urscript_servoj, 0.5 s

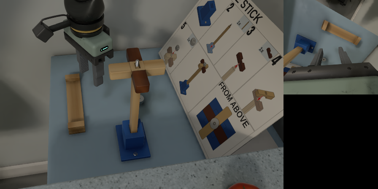R joints -12 39 21 97 -18 48 11, 521 246 135, -1 -1 -100, -50 87 -1, 46. Torso joints 513. Camera 517 -213 574, 18 64 -75, 98 -21 6
servoj([-0.2135, 0.6799, 0.3594, 1.6928, -0.3083, 0.8443, 0.1850])
rq_move(149)
set_torso([0.513])

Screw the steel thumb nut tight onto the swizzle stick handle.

servoj([-0.2186, 0.9522, 0.3900, 1.4133, -0.4227, 0.8651, -0.1129])
rq_move(142)
